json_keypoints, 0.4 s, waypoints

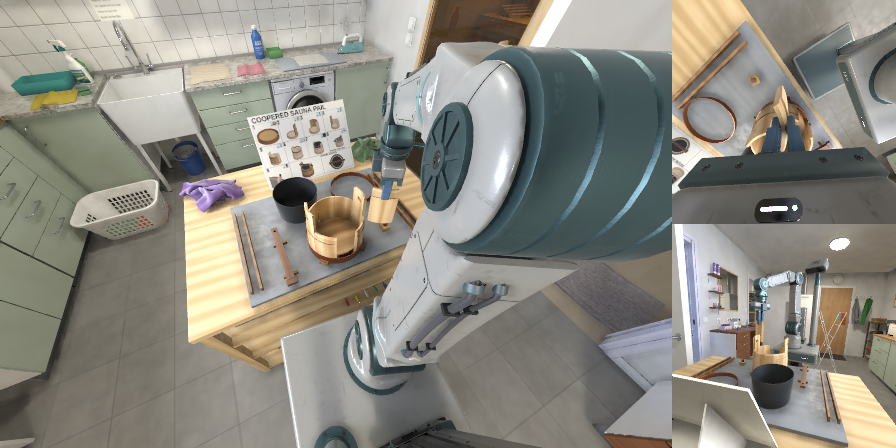R 369 -133 1141, 0 -1 -100, -90 44 0, 8. Base. Head -18 51. Camera -4 126 1548, 60 -20 -78, -31 -95 0
{"arm": {"points": [369.2, -132.0, 1261.4, 381.8, -139.4, 1141.4, 356.2, -127.0, 1141.3]}, "base": [0.0, 0.0, 0.000], "head": [-0.317, 0.889]}

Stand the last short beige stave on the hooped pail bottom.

{"arm": {"points": [347.5, -76.6, 1254.8, 356.9, -79.0, 1134.7, 337.1, -76.0, 1134.8]}, "base": [0.1, 0.0, 0.000], "head": [-0.327, 0.885]}
